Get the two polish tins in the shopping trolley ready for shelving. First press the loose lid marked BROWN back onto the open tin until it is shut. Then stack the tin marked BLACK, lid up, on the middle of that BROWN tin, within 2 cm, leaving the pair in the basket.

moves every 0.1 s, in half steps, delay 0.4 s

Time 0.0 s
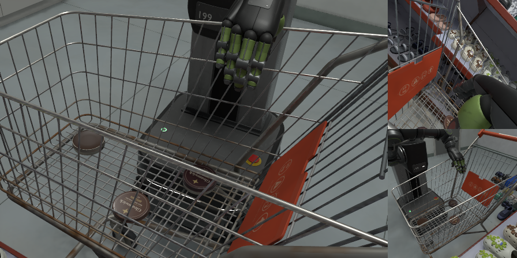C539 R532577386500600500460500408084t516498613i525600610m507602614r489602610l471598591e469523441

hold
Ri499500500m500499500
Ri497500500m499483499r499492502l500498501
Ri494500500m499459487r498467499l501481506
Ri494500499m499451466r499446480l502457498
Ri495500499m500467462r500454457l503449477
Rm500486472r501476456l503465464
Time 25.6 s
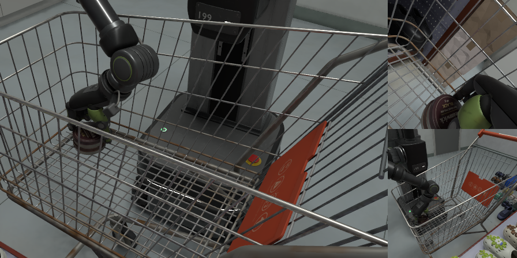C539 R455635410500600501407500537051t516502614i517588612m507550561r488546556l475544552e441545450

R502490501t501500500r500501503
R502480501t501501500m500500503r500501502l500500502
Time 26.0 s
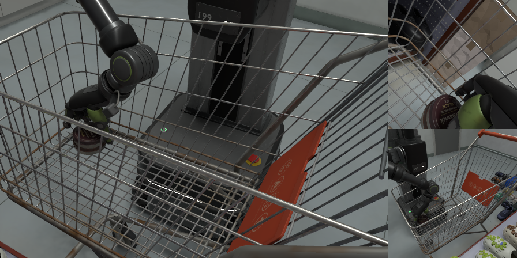C539 R455635410500600501407500537060t516499614i517600609m507550566r488546560l474544555e441545450

R505420494
R507404490
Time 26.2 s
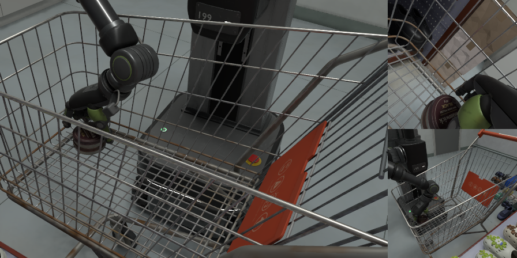C539 R455634410500600501407500537059t516499614i517599609m507550569r488546562l474544557e441545450

R510398485
R510402485
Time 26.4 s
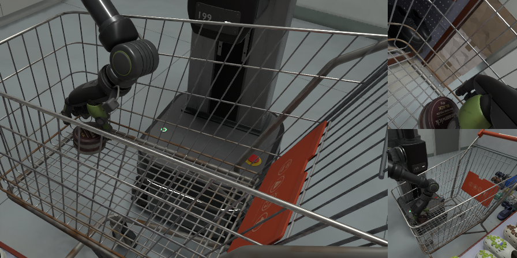C539 R455631410500600501407500537059t516500614i517599609m507550570r488546563l474544558e441543452

R510418485e518458513
R508440488e523458508
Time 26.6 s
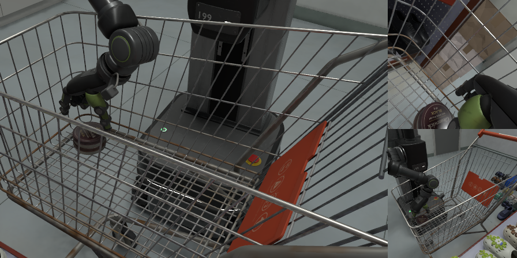C539 R455623409500600500407500537058t516500614i517599609m507550570r488546563l474544558e441540454

R505468494e518472504
hold
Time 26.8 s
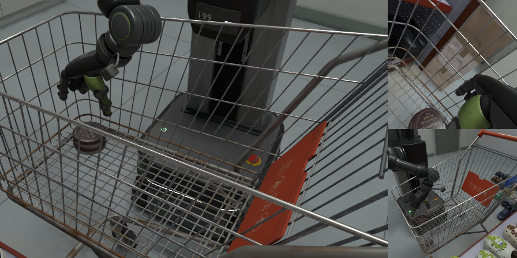C539 R456613408500600500407500537058t516500614i517599609m507550570r488546563l474544558e441536457

hold
hold
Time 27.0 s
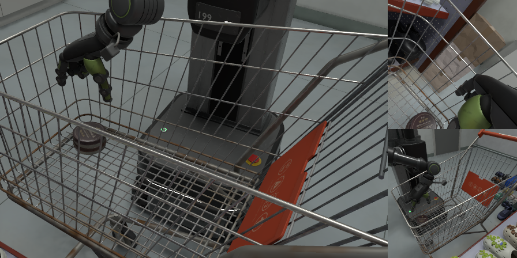C539 R457604406500600500407500537058t516500614i517599609m507550570r488546563l474544558e443532458

hold
hold
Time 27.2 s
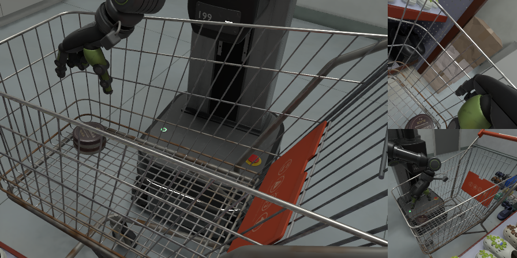C539 R457600405500600500407500537058t516500614i517599609m507550570r488546563l474544558e445528459

hold
hold
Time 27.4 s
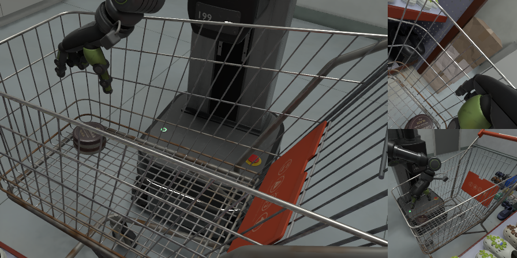C539 R457600405500600501407500537058t516500614i517599609m507550570r488546563l474544558e445528459

hold
hold
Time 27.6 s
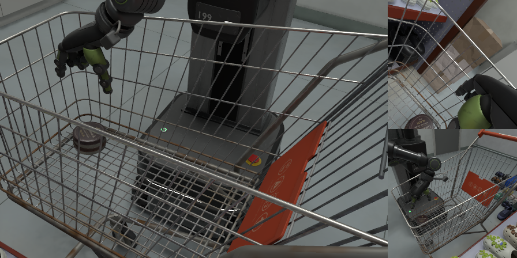C539 R457600405500600501407500537058t516500614i517599609m507550570r488546563l474544558e445528459

hold
hold
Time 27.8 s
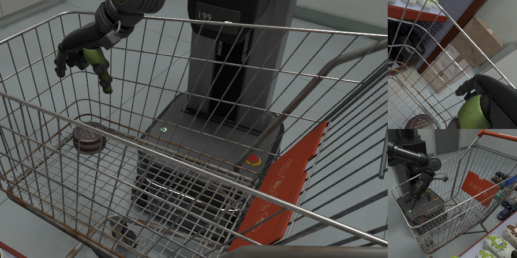C539 R457600405500600501407500537058t516500614i517599609m507550570r488546563l474544558e445528459

hold
hold
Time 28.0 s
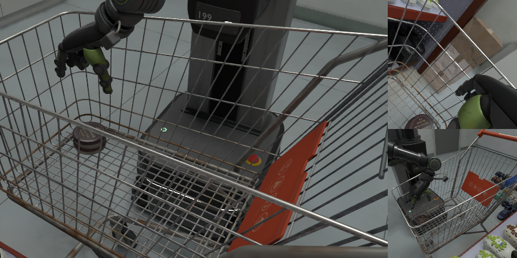C539 R457600405500600501407500537058t516500614i517599609m507550570r488546563l474544558e445528459

done
